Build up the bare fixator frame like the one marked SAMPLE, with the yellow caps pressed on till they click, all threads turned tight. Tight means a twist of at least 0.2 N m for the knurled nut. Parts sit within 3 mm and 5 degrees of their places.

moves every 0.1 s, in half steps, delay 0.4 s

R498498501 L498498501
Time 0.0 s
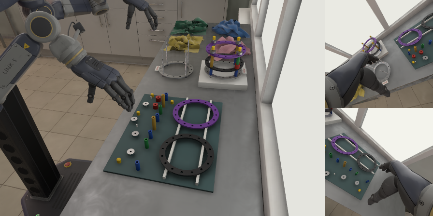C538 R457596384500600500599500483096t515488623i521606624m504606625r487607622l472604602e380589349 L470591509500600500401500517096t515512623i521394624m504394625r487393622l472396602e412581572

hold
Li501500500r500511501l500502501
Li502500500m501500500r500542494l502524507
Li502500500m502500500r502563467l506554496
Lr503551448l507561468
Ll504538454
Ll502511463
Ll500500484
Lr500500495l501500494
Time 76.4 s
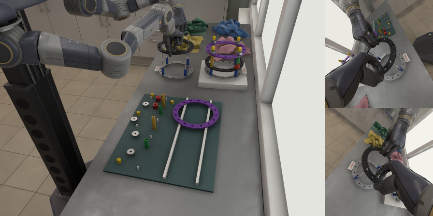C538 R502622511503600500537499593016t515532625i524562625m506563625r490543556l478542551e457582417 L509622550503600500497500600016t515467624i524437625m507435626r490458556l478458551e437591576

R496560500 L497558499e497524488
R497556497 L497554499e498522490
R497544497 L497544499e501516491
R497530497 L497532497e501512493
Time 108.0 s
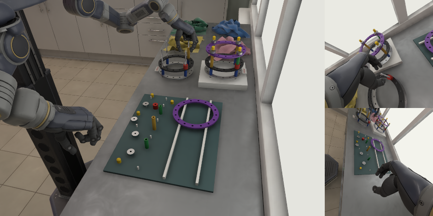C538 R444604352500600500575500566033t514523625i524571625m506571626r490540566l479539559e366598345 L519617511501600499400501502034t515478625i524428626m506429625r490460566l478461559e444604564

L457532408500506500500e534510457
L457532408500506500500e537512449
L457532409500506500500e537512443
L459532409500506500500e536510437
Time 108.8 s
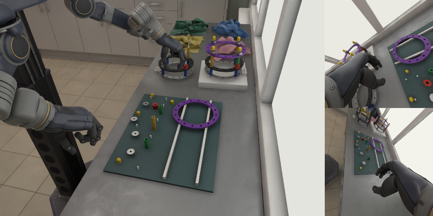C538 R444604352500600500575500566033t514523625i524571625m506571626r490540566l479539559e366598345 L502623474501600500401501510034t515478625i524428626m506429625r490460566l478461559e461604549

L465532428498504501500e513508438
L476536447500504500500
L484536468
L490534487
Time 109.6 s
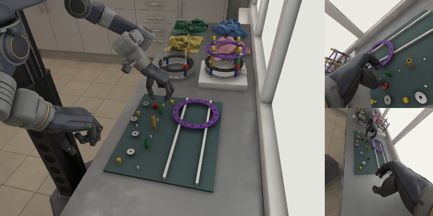C538 R444604352500600500575500566033t514523625i524571625m506571626r490540566l479539559e366598345 L488637443500600500401500516034t515478625i524428626m506429625r490460566l478461559e470608522

hold
hold
hold
L500498504
hold
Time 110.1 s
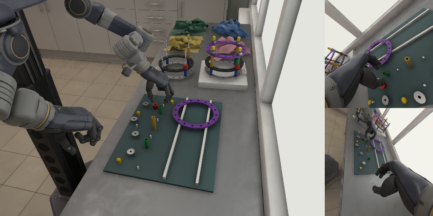C538 R444604352500600500575500566033t514523625i524571625m506571626r490540566l479539559e366598345 L488640442500600500401500517034t515478625i524428626m506429625r490460566l478461559e468610523

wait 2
L500512500
L504524498
L502530499
L501532502
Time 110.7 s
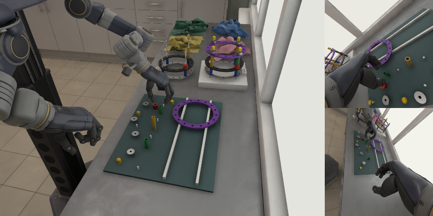C538 R444604352500600500575500566033t514523625i524571625m506571626r490540566l479539559e366598345 L488640443500600500401500517034t515478625i524428626m506429625r490460566l478461559e468610523

L499526503e497504503
L498518501
L499508503
hold
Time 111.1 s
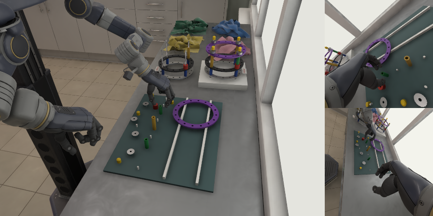C538 R444604352500600500575500566033t514523625i524571625m506571626r490540566l479539559e366598345 L489644442500600500401500517034t515478625i524428626m506429625r490460566l478461559e467611524

hold
hold
Lt500494500i500505500m500504501
hold
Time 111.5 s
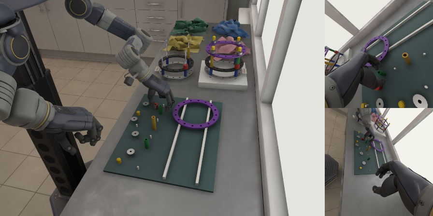C538 R444604352500600500575500566033t514523625i524571625m506571626r490540566l479539559e366598345 L489648442500600500401500517034t515478625i524428626m506429625r490460566l478461559e466612524

Lt500494500i500506500m500505500
Lt500495500i500506500m500506500
Lt500495500i500506500m500506500
Lt500495500i500506500m500505500
Lt500495500i500506500m500506500
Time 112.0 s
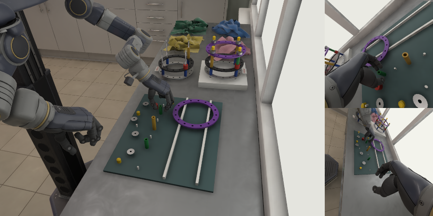C538 R444604352500600500575500566033t514523625i524571625m506571626r490540566l479539559e366598345 L489648442500600500401500517026t515473625i524433626m506433626r490460566l478461559e466612524

Lt500495500i500506500m500506500
Lt500494500i500506500m500506500
Lt500499499i500501499m500506499
Lt501497499i499503499m500501499
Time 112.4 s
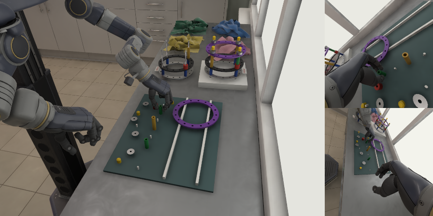C538 R444604352500600500575500566033t514523625i524571625m506571626r490540566l479539559e366598345 L489648442500600500401500517013t515467625i524440626m506439626r490460566l478461559e466612524

Lt501492497i499505498m500502498r500500499
Lt501487496i499507498m500503498r500500497l501500498
Lt501489497i499506498
L498488501r500500497l501499497
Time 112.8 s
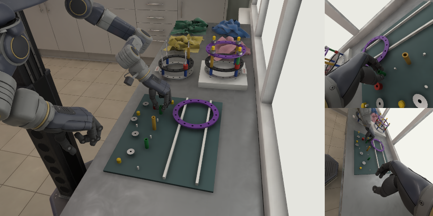C538 R444604352500600500575500566033t514523625i524571625m506571626r490540566l479539559e366598345 L489648442500600500401500517007t514466625i524443626m506445626r490460566l478461559e466612524

L498470501r500500497
L500448504500498500500t502490497i498506498m500504498l501500498
L501428508r500500497l500500498
L508424525500498500500l500500498e521468504
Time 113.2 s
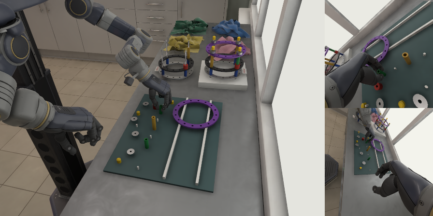C538 R444604352500600500575500566033t514523625i524571625m506571626r490540566l479539559e366598345 L489648442500600500401500517004t514464624i525444626m506445625r490460563l479461557e466612524

L518432553500496500500t503489497r500500497l500500498e513470531
L528446575500496500500m500505498r500499497l500499498e499482555
L534460585500496500500l500499498e487490566
L536468589500496500500i498507498e478490570
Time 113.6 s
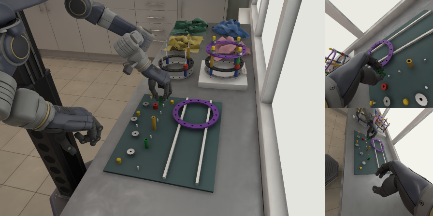C538 R444604352500600500575500566033t514523625i524571625m506571626r490540566l479539559e366598345 L489636443500600500401500516005t514464624i524444626m506445625r490460560l479460555e469609522

L535470587500496500500r499499499l500499499e474490567
L535468587502494499500t502488496l500499499e473490564
L535468587502494499500r499499499e471490560
L535468587500496500500r500498499e468490557
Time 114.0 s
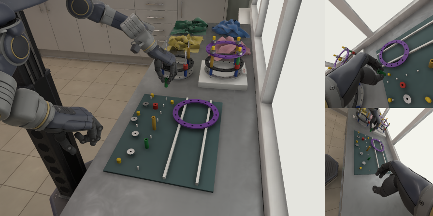C538 R444604352500600500575500566033t514523625i524571625m506571626r490540566l479539559e366598345 L496625459500600500401500513005t515464625i524444626m507445625r490459557l478459552e469605533

L536470589500496500500i498508497e466490553
L536470589500494500500r500499500e468488548
L533468588e470486543
L532470586500496500500e473486538
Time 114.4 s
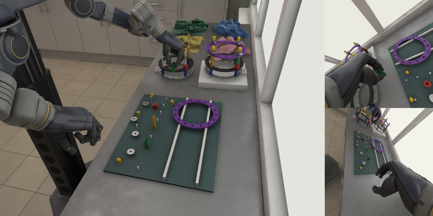C538 R444604352500600500575500566033t514523625i524571625m506571626r490540566l479539559e366598345 L504618478500600500400500509004t515464624i524444626m507445625r490458556l478458551e463603548

L532472580502496499500e476486532
L527480569502496499500e480490524
L522492556499496498500e479498518
L515508539499496498500
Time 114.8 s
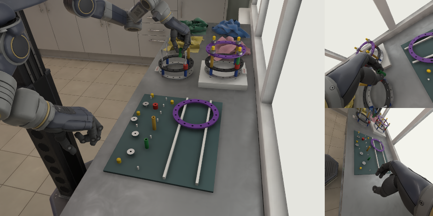C538 R444604352500600500575500566033t514523625i524571625m506571626r490540566l479539559e366598345 L513611497500600500400500506004t515464624i524444626m507445625r490457556l478458551e456600558

L506518519
L500518504
L498510501
hold
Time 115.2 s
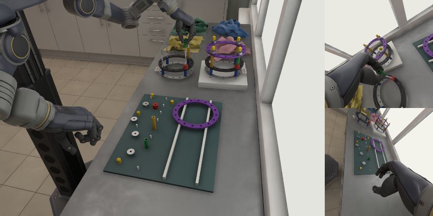C538 R444604352500600500575500566033t514523625i524571625m506571626r490540566l479539559e366598345 L519609511500600500400500503004t515464624i524444626m507445625r490457556l478458551e450598564

hold
hold
hold
hold
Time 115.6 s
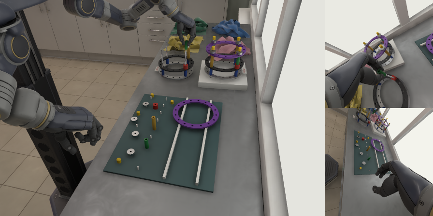C538 R444604352500600500575500566033t514523625i524571625m506571626r490540566l479539559e366598345 L519612513501600500400501502004t515464624i524444626m507445625r490457556l478458551e448600565

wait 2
L496502500497500499500
L493506499494500496500
L493508499493500494500
L496506500
L498504501
L498506501
L498508501
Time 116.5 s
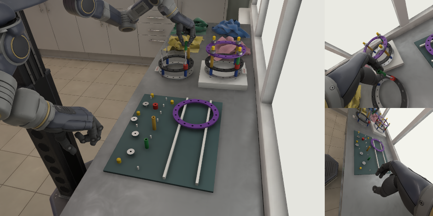C538 R444604352500600500575500566033t514523625i524571625m506571626r490540566l479539559e366598345 L519613512502600497400502502004t515464624i524444626m507445625r490457556l478458551e446602564

L498510501
L499498503
L499498503
hold
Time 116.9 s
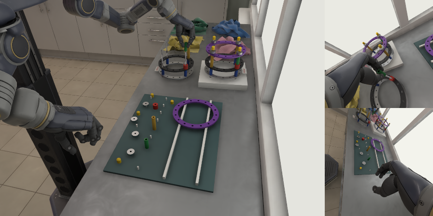C538 R444604352500600500575500566033t514523625i524571625m506571626r490540566l479539559e366598345 L519614512504600496400504502004t515464624i524444626m507445625r490457556l478458551e445604564

hold
hold
hold
hold
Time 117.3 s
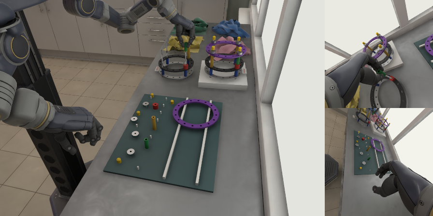C538 R444604352500600500575500566033t514523625i524571625m506571626r490540566l479539559e366598345 L519614512503600496400504502004t515464624i524444626m507445625r490457556l478458551e445604564

L499496503499500498500
L497494503498500496500
hold
L497498503
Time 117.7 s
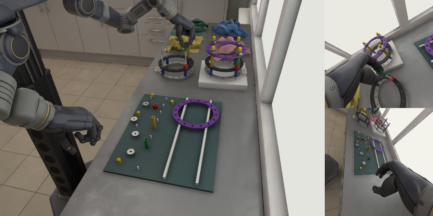C538 R444604352500600500575500566033t514523625i524571625m506571626r490540566l479539559e366598345 L519614512503600496400503502004t515464624i524444626m507445625r490457556l478458551e445604564

L497502503
L496504502
L498506501
L498506501
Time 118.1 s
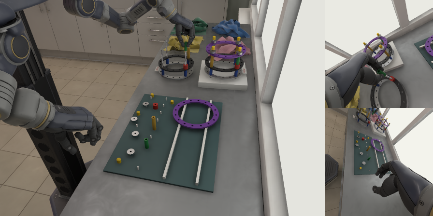C538 R444604352500600500575500566033t514523625i524571625m506571626r490540566l479539559e366598345 L519613512505600496400505502004t515464624i524444626m507445625r490457556l478458551e444605564

L498508501
L498508501
L498506501
L498506501
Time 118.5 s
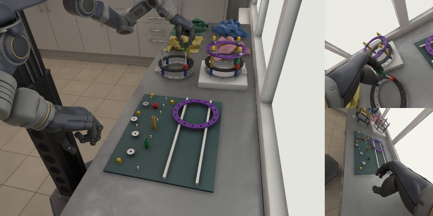C538 R444604352500600500575500566033t514523625i524571625m506571626r490540566l479539559e366598345 L519614512505600496400505502004t515464624i524444626m507445625r490457556l478458551e443605564

hold
hold
L496502502
L496520502
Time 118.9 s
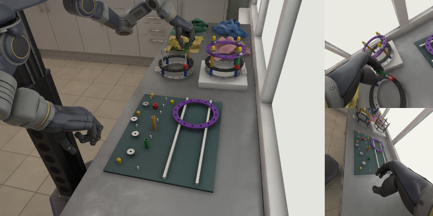C538 R444604352500600500575500566033t514523625i524571625m506571626r490540566l479539559e366598345 L519616512505600496400505502004t515464624i524444626m507445625r490457556l478458551e443606564

L498540501
L498552501
L498556501e472526490
L497546499e477520492
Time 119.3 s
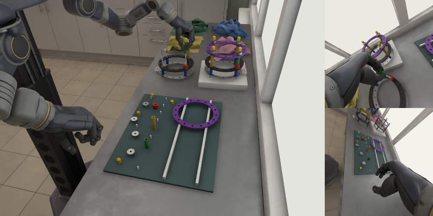C538 R444604352500600500575500566033t514523625i524571625m506571626r490540566l479539559e366598345 L518617513505600496400505502004t515464624i524444626m507445625r490457556l478458551e442607564

L498532501e484514494
L498516501
hold
hold
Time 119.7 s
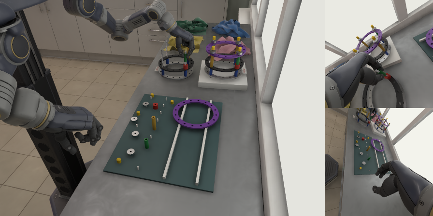C538 R444604352500600500575500566033t514523625i524571625m506571626r490540566l479539559e366598345 L518629512505600496400505502004t515464624i524444626m507445625r490457556l478458551e436613562

Lt502491497i499505498m499504498
Lt501497499i500502499m500501499
Lt500501500i500499500m500499500
Lt500502500i500498500m501498500
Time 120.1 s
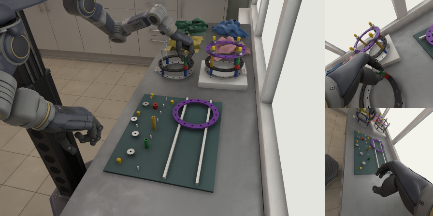C538 R444604352500600500575500566033t514523625i524571625m506571626r490540566l479539559e366598345 L519632512505600496400505502004t515464624i524444626m507445625r490457556l478458551e434615561

Lt500503500i499497500m500497500
Lt500504500i500496500m500496500
Lt500511500i500488500m500486500r500502503l501502502
Lt501510500i500488500m500487500r500501503l500501503
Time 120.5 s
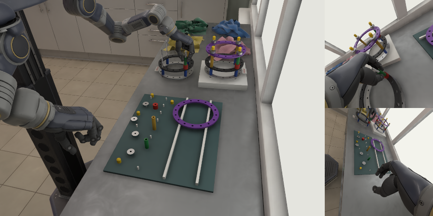C538 R444604352500600500575500566033t514523625i524571625m506571626r490540566l479539559e366598345 L519632512505600496400505502007t514465625i524443626m506444625r490457556l478458551e434615561

Lr500502506l501502506
Lr500501504l500501503
Ll501502503
Lr500500502l501501503
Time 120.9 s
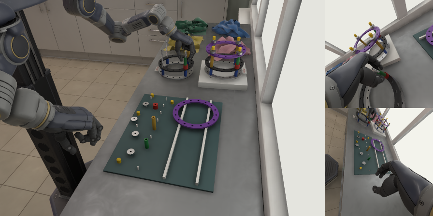C538 R444604352500600500575500566033t514523625i524571625m506571626r490540566l479539559e366598345 L519632512505600496400505502023t514473625i524434626m507435625r490458557l478459552e434615561

Lr500500502
L498496501r500500502l500500502
L498492501r500500502
L498480501
L498464501500502500500
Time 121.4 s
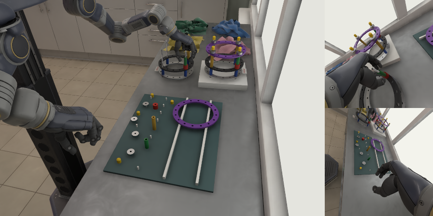C538 R444604352500600500575500566033t514523625i524571625m506571626r490540566l479539559e366598345 L519632512505600496400505502034t515477624i524428626m507429625r490459562l479461557e434615561

L498444501500504500500r500501501
L495428498500508500500
L485428480500514500500e537456515
L474444459500520500500e536462509
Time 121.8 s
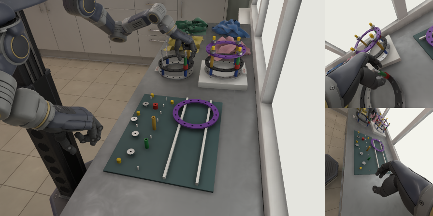C538 R444604352500600500575500566033t514523625i524571625m506571626r490540566l479539559e366598345 L519630512505600496400505502034t515478624i524428626m507429625r490459565l478461559e435614561

L463482439503526501500e523488497
L457518425503530501500e509512485
L453534420501532502500e502522480
L453538420501532502500e504522479
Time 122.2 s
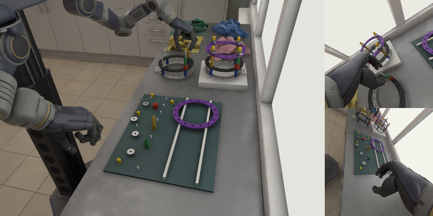C538 R444604352500600500575500566033t514523625i524571625m506571626r490540566l479539559e366598345 L517616510505600496400505509034t515478624i524428626m507429625r490460566l479461559e442606564

L453538420503534501500e508520479
L454536422503532501500e511518476
L453536420502532499500e511516476
L451538421502532499500e515514474
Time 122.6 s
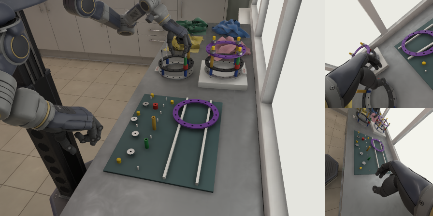C538 R444604352500600500575500566033t514523625i524571625m506571626r490540566l479539559e366598345 L508617495503600496405504530034t515478624i524428626m507429625r490460566l479461559e445607562

L452536423501532502500e518514471
L454536422501532502500e521510467
L457534425500530500500e523508466
L460534432500526500500
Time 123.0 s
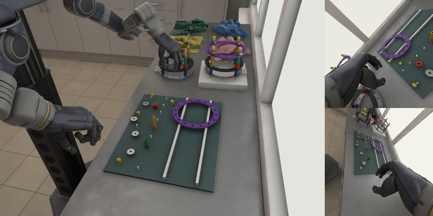C538 R444604352500600500575500566033t514523625i524571625m506571626r490540566l479539559e366598345 L498625477502600498415503553034t515478624i524428626m507429625r490460566l479461559e447611556

L468536450501522502500
L478538468501518502500
L489534485500512500500
L494528496499506498500
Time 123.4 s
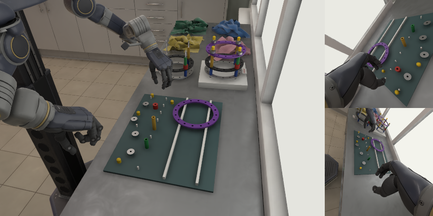C538 R444604352500600500575500566033t514523625i524571625m506571626r490540566l479539559e366598345 L488634460501600499430501572034t515478624i524428626m507429625r490460566l479461559e452613549

L497516503
hold
L499498503
hold
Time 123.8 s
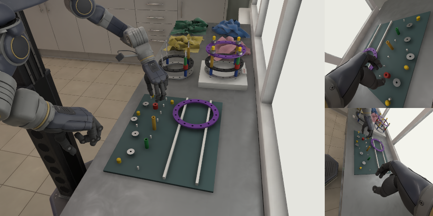C538 R444604352500600500575500566033t514523625i524571625m506571626r490540566l479539559e366598344 L483642451500600500441500581034t515478624i524428626m507429625r490460566l479461559e453615545

L498502501
L498518501500502500500
L498534501
L499536503
L499528503
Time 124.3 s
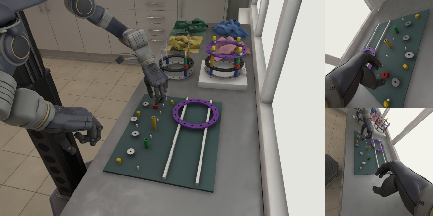C538 R444604352500600500575500566033t514523625i524571625m506571626r490540566l479539559e366598344 L483644451501600500441500581034t515478624i524428626m507429625r490460566l479461559e451616546

L499516503
hold
hold
hold
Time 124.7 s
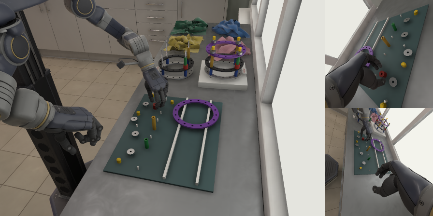C538 R444604352500600500575500566033t514523625i524571625m506571626r490540566l479539559e366598344 L483650451500600500442500582034t515478624i524428626m507429625r490460566l479461559e448618546

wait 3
L499498503
hold
hold
Lt500495500i500506500m500504500
Li500507500m500505500
Lt500495500i500507499m500505500
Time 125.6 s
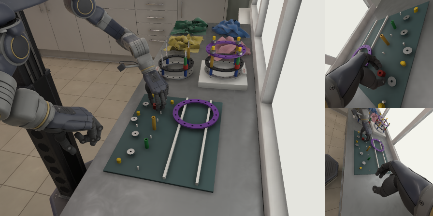C538 R444604352500600500575500566033t514523625i524571625m506571626r490540566l479539559e366598344 L483652451500600500442500582034t515478624i524428626m507429625r490460566l479461559e447619546

Lt500495500i500507499m500505500
Lt500496500i500506500m500505500
Lt500496500m500505500
Lt499500500i499500500m500505500
Lt500501500i500499500m500505500
